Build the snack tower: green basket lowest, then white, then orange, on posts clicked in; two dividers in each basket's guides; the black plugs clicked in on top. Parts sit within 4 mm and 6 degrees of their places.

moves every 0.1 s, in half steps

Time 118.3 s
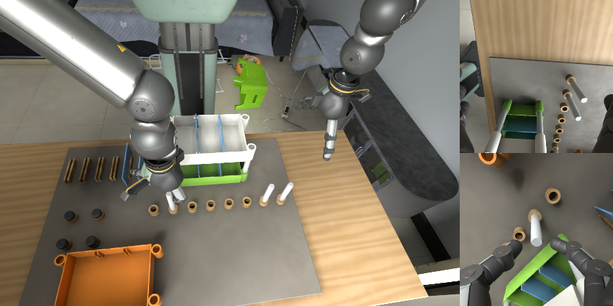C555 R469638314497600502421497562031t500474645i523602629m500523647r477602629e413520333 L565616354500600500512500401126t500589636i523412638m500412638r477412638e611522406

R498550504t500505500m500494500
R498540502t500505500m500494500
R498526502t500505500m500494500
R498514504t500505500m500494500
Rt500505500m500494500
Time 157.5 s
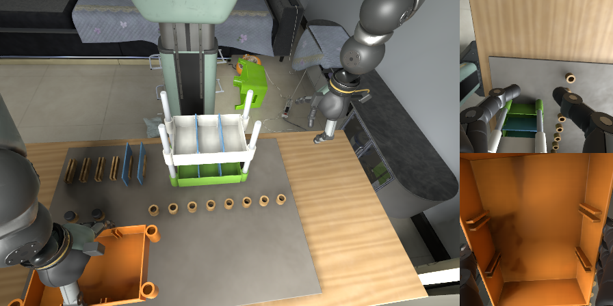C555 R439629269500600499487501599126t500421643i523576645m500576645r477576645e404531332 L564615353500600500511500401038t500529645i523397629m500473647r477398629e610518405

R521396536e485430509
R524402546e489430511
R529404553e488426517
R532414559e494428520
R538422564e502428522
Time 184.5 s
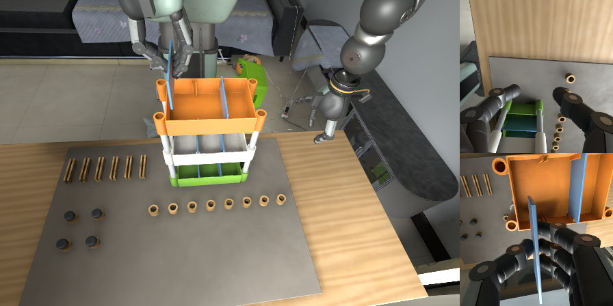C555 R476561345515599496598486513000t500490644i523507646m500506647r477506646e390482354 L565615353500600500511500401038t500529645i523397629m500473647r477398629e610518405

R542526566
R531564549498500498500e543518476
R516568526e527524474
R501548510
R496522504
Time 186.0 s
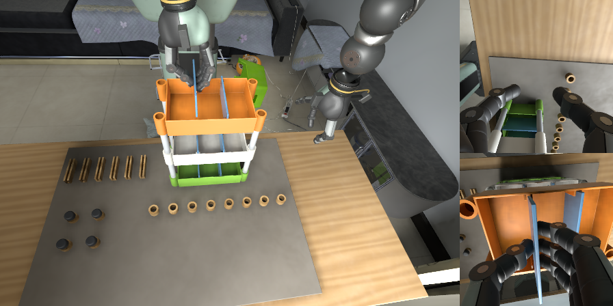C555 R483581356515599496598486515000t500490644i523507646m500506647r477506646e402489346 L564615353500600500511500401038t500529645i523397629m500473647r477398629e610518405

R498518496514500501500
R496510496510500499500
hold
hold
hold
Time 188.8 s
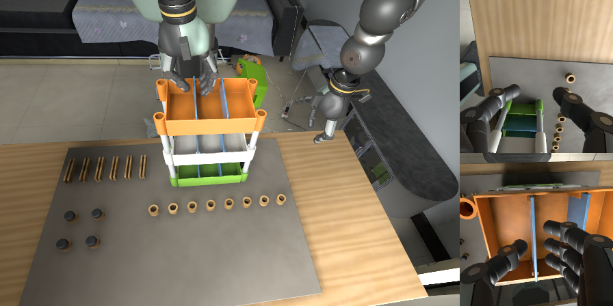C555 R483583355513599503598487517019t500480645i523517647m500517647r477517647e402491344 L564615353500600500511500401038t500529645i523397629m500473647r477398629e610518405

R487470493497472510500
R481476490497470510500
R475482488497470510500e504474517
R473488485495470510500
R479502488495470508500
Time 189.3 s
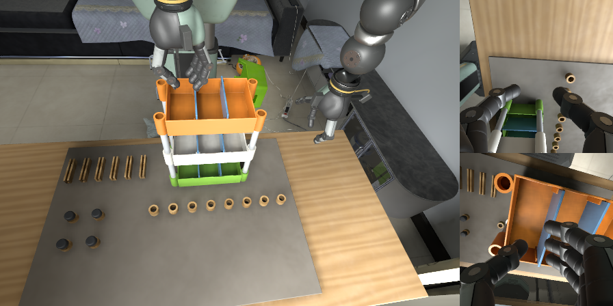C555 R478578351503600502589497546019t500481645i523518647m500518647r477518647e403485348 L564615353500600500511500401038t500529645i523397629m500473647r477398629e610518405

R485514492495476506500
R492512497496486504500
hold
hold
R498498502500500500500
hold
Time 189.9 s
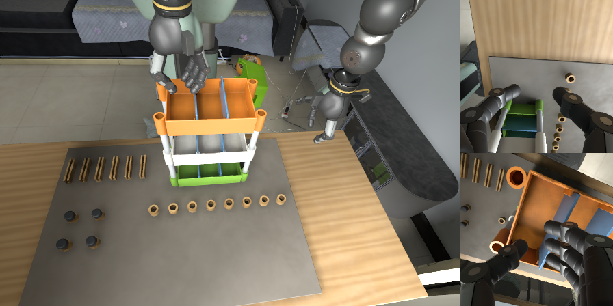C555 R477580350500600500584500554019t500481645i523518647m500518647r477518647e405484348 L565615353500600500511500401038t500529645i523397629m500473647r477398629e610518405

hold
hold
hold
R496500504
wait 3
Rt500497501i500504501m500503501r500504501
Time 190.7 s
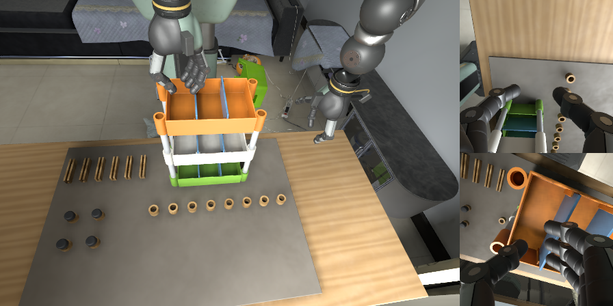C555 R476580350500600500584500554020t500481645i523518647m500518647r477518647e404484348 L564615353500600500511500401038t500529645i523397629m500473647r477398629e610518405

Rt500484505i500518504m500517504r500519504
Rt500463505i500548502m500536504r500548502
Rt500453501i500567490m500547500r500567490
Rt500458496i500559484m500541495r500559484
Rt500473495m500525495
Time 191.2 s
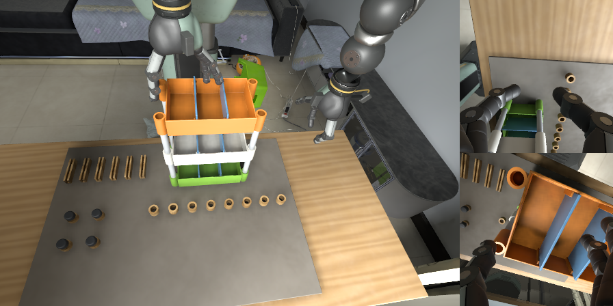C555 R476580350500600500584500554114t500435648i523586641m500567649r477587640e404484348 L565615353500600500511500401038t500529645i523397629m500473647r477398629e610518405

Rt500483495i500518489r500516490
Rt500491497i500511492r500512491
Rt500496498i500508494
R486496495500496500500t500502499i500506495m500497500
R468492483500490500500t500506500m500493500
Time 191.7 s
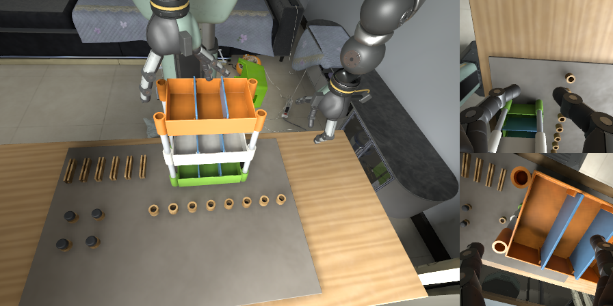C555 R475580349500600500583500556126t500427645i523602630m500571647r477603629e404484349 L565615353500600500511500401038t500529645i523397629m500473647r477398629e610518405

R447496467500484498500t500509500i500501499m500491500
R426506451500478498500t500510499m500490499e435508508
R413516441500474498500t500510499m500490499e431512511
R415520442500474500500t500508500m500490500
R417522444502474500500t500507500m500490500
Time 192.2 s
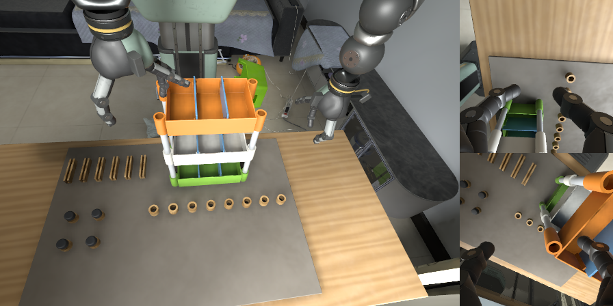C555 R455583334501600501569499572099t500440645i523602629m500556647r477603629e386487351 L564615353500600500511500401038t500529645i523397629m500473647r477398629e610518405

R415524444502472500500t500506500m500489500
R415528444500472500500t500507500m500488500
R419534444498472498500t500507500m500488500e457524508
R423546448500472498500t500508500m500488500e468524503
R428556453500474500500t500509500m500488500
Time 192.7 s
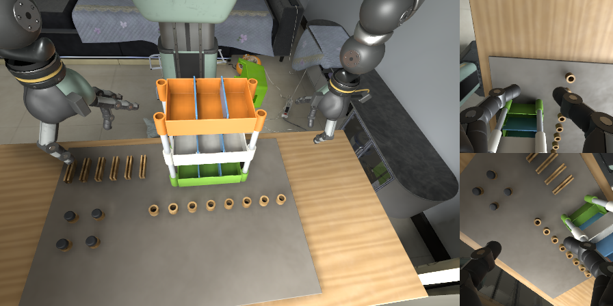C555 R433593319502600503548497588073t500449645i523602629m500539647r477603629e372494353 L564615353500600500511500401038t500529645i523397629m500473647r477398629e610518405

R436568458500474500500t500509500m500488500e477550486
R445578463500472500500t500509500m500495500e480562480
R453588467500472500500t500509500m500495500e484570476
R460590474498474500500t500509500e490570477
R468594481498474500500t500510500e492572479
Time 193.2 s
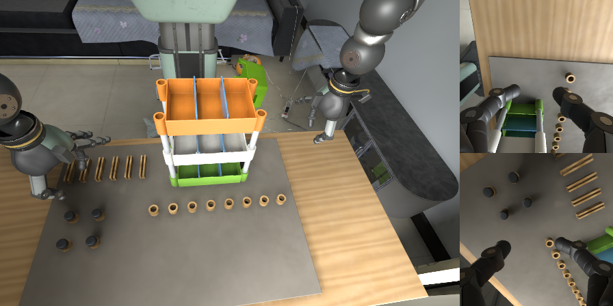C555 R420617309501600504524496597051t500461645i523602629m500530647r477603629e367510348 L564615353500600500511500401038t500529645i523397629m500473647r477398629e610518405

R475598486500472500500t500510500e500572478
R481598488500472500500t500504499i500499501m500492498r500499501e506574478
R485600490500474500500i500501500m500499500r500499500e512572479
R488602495500474500500t500503499m500501500
R492600497498474500500t500503500r500501499
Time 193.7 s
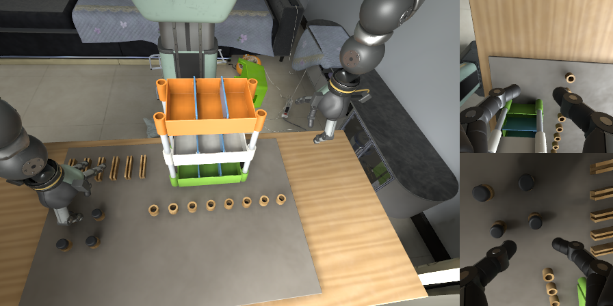C555 R416645306500600506499494600042t500467645i523603629m500527646r477599632e369529343 L564615353500600500511500401038t500529645i523397629m500473647r477398629e610518405

R496584500498478500500r500504496e515562487
R496558502500484500500r500504496e511550493
R498532502500492500500r500504496
R500510502498496500500r500502498
R500498502
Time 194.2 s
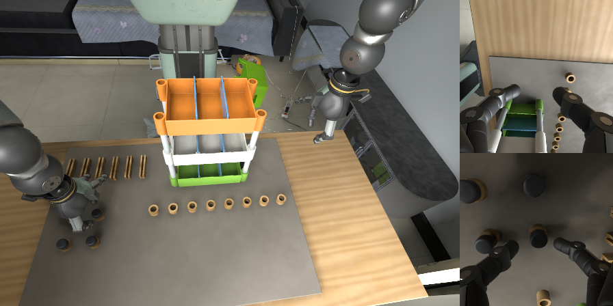C555 R416656306499600505488495599041t500470645i523602630m500528646r477599632e371539341 L564615353500600500511500401038t500529645i523397629m500473647r477398629e610519405

R498498502
hold
R500506504t500503500i500501499m500497500r500504497
R505520509t500505500m500495500
R505526509
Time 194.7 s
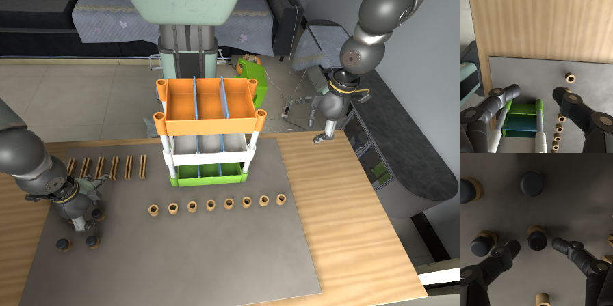C555 R416659307499600505488495599036t500472645i523601630m500525646r477602630e372540341 L564615353500600500511500401038t500529645i523397629m500473647r477398629e610519405

R501524506t500505500m500495500
R500516502t500505500m500495500
R500510502t500505500
Rt500505500m500495500
Rt500505500m500496500
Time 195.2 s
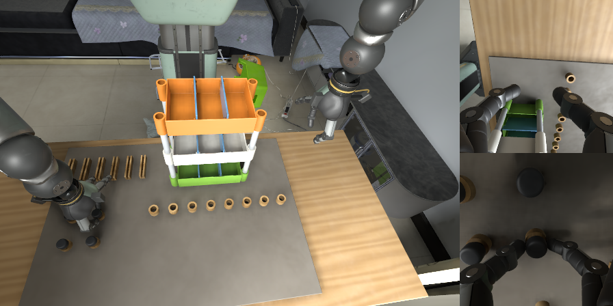C555 R417662307499600505488495599024t500478645i523601630m500520646r477603629e373543341 L564615353500600500511500401038t500529645i523397629m500473647r477398629e610519405

Rt500505500m500495500
Rt500502500i500501499m500497499
R498494502t500505498i500499501m500490496r500497503
R498488502t500509496i500496504m500484493r500494505
R500482502t500510496i500493506m500484494r500494505
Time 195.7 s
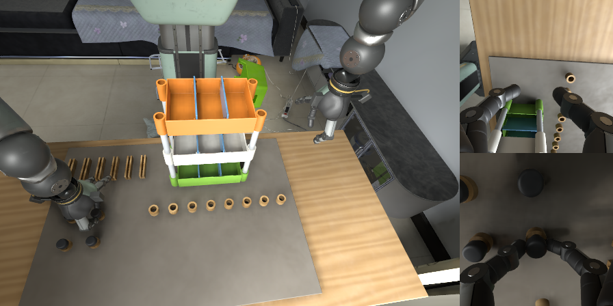C555 R417661307499600505488495599020t500480645i523599633m500518646r477599632e372542341 L564615353500600500511500401038t500529645i523397629m500473647r477398629e610519405

R500476502t500511496i500492506m500484494r500494505
R500456502r500494505
R502426502i500494504r500494505
R508402505i500494504r500494504
R511394507i500493504r500496503e487438511
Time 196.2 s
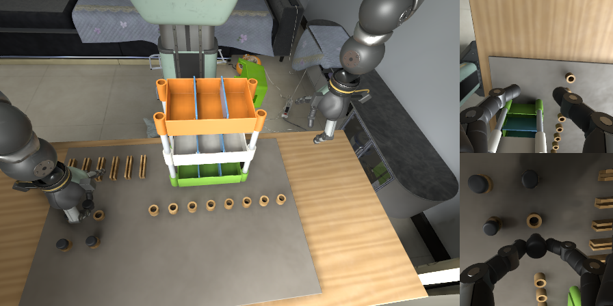C555 R418643307499600504488496599020t500480645i523589640m500517646r477590639e368534343 L564615353500600500511500401038t500529645i523397629m500473647r477398629e610519405

R517390510
R523390510i500496502r500496502
R533394513i500496502r500499501
R541398516i500495502r500499500e518444502
R548402519m500485495r500498501e530430501
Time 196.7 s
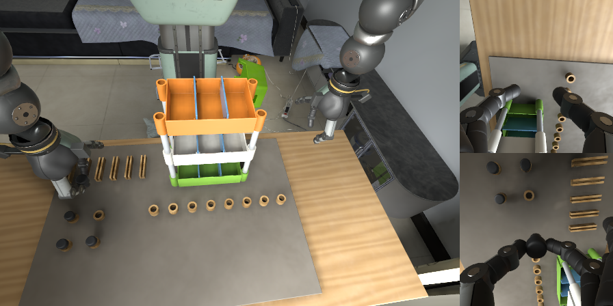C555 R425617310499600504488496599020t500480645i523582643m500517646r477588640e368518346 L564615353500600500511500401038t500529645i523397629m500473647r477398629e610519405

R558406522i500496502e538426502
R568412525r500496502e548426503
R574422527500500500500e554440499
R580430528r500496502e562442500
R585438530e568442503
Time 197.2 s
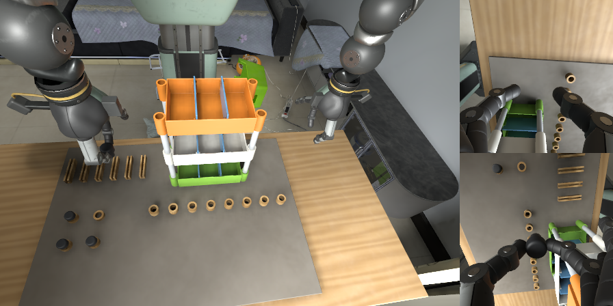C555 R444594316499600504488496599020t500480645i523578645m500518646r477583643e381499346 L564615353500600500511500401038t500529645i523397629m500473647r477398629e610519405

R591444533i500499500r500497502e570454499
R593454535e571472495
R597462536e575480493
R597468536r500500499e579484496
R599470536
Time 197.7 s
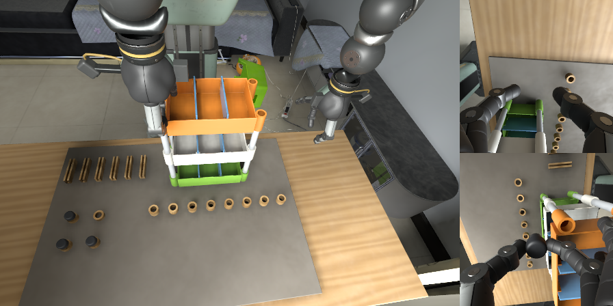C555 R473582326499600504488496599020t500480645i523577645m500518646r477580644e402490346 L565615353500600500511500401038t500529645i523397629m500473647r477398629e610519405

R601472536
R601476536498500498500r500497501e591474517
R601478538e594472525
R599480538
R601484538
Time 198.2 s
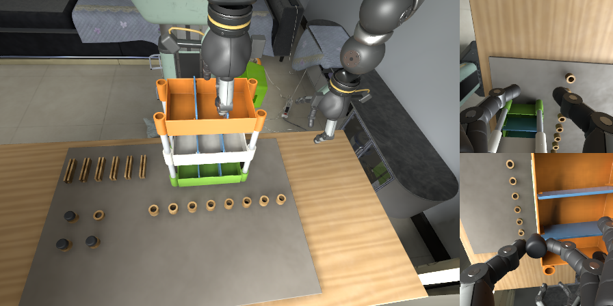C555 R501576336499600504488496599020t500480645i523577645m500518646r477578645e426485350 L565615353500600500511500401038t500529645i523397629m500473647r477398629e610519405

R601492536
R597504536
R578516530
R544524518
R515520508498498498500
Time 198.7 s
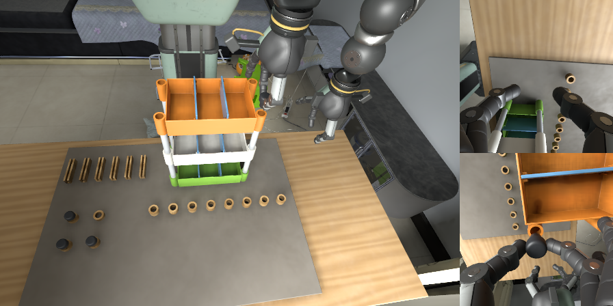C555 R522580343499600504488496599020t500480645i523577645m500518646r477577645e448489355 L565615353500600500511500401038t500529645i523397629m500473647r477398629e610519405

R500510502
hold
hold
hold
R498508504500500502500
